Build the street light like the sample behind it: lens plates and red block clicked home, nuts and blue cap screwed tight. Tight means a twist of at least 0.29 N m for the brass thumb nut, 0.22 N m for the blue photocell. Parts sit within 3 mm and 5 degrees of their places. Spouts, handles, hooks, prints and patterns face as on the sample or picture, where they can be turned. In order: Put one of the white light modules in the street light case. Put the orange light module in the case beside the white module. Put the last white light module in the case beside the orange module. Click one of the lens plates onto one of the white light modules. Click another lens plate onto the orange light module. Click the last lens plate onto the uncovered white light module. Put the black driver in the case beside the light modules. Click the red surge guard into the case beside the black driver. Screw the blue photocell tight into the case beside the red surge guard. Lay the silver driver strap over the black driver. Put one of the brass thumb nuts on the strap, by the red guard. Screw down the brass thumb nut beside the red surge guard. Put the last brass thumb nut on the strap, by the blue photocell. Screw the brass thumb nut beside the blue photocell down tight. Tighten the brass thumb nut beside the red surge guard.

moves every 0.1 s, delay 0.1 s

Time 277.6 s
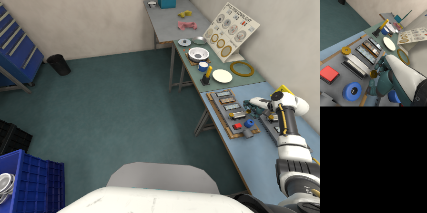C555 R627664355500600500467500594020t517522607i517572608m506543574r490540566l479539560e597608264

Rt501505500i501495500
R498498499
R498498499500499500500i501495500
Ri500495500
Rt500501500i500495500
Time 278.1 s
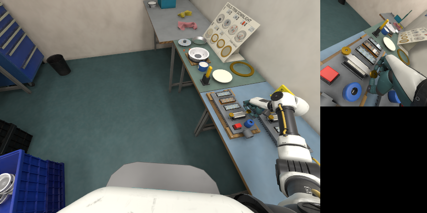C555 R626664355500600500466500594013t517527607i518566608m506543574r490540566l479539560e597608264

Rt499497500i500495500
Rt500500499i501498499
Rt500506497i501495497m500500498r500501498l500501498
Rt501508497i502493496m500500497r500500497l501500497
Rt500504499i500496498m500500497r500500497l501500497
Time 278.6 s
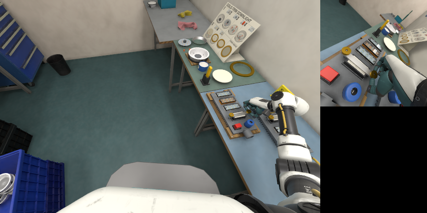C555 R626664355500600500466500594011t517527606i518563607m506543574r490540566l479539560e597608264

Rt501504499i501495498m500500497r500500497l501500497
Ri500494498m500500497r500500497
Rm500500497r500500497l500500498
Rt500504498i501493497m500500497r500500497l500500498
